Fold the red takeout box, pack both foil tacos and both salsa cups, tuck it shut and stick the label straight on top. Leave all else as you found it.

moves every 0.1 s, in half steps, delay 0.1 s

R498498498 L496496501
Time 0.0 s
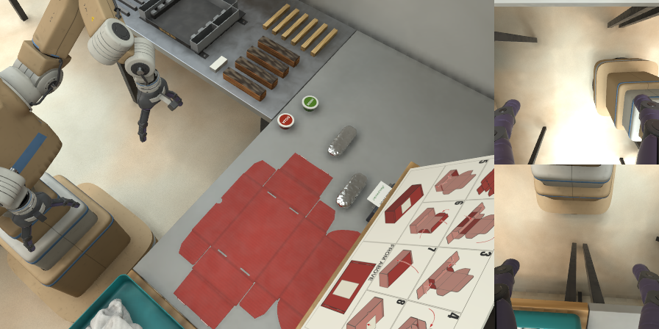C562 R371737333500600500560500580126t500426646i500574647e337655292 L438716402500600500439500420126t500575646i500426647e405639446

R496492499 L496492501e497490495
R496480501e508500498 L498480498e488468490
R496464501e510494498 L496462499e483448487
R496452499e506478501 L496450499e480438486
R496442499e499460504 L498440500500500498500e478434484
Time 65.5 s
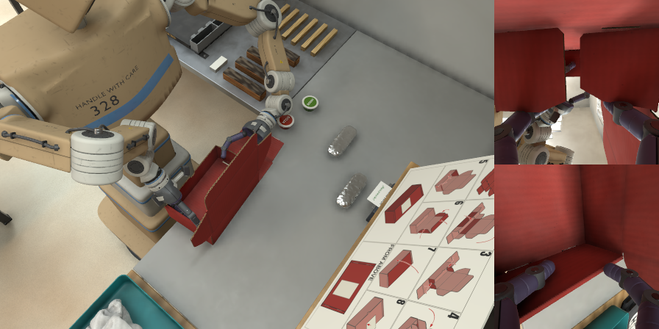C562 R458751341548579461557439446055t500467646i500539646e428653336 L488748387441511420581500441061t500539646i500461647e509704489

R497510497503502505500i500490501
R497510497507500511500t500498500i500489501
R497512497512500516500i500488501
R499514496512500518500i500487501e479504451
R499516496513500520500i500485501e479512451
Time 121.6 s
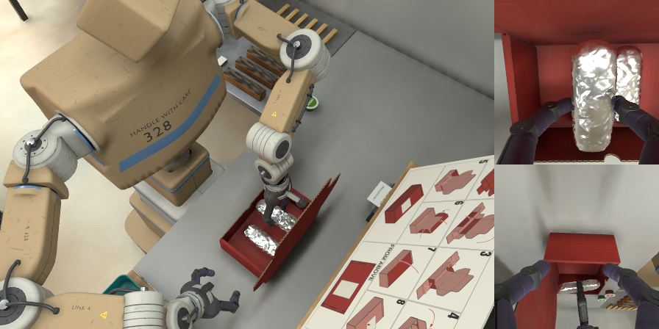C562 R483732294535583544422500562060t500461646i500538646e404664272 L520752346513599490438501422040t500547646i500490646e528657397

L503558505498500498500t500491499i500512495
L501530504t500497500i500504499
Lt500501500i500499500
L499498504t500503500i500497499
Lt500505500i500496499
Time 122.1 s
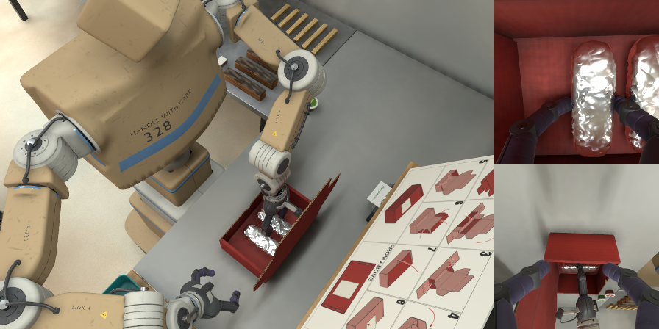C562 R483732294535583544422500562060t500461646i500538646e404664272 L520762347514599489437500422044t500549646i500488647e528663396

Lt500509500i500478499
Lt500506500i500475500
Lt500501500i500480500
hold
Lt500497500
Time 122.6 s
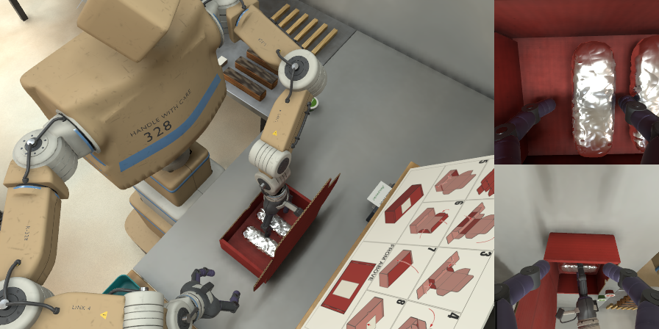C562 R483732294535583544422500562060t500461646i500538646e404664272 L520762347514598489437500422075t500556646i500464646e528663396

Lt500495500
Lt500493500
Lt500492500
Lt500492500
Lt500494500
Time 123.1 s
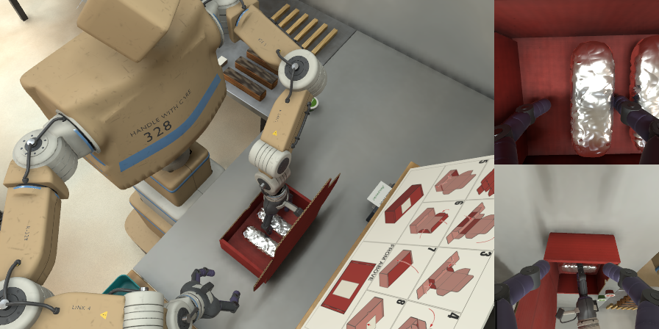C562 R483732294535583544422500562060t500461646i500538646e404664272 L520762347514598489437500422068t500547646i500462646e528663396

L500498502
L502498502
hold
hold
hold
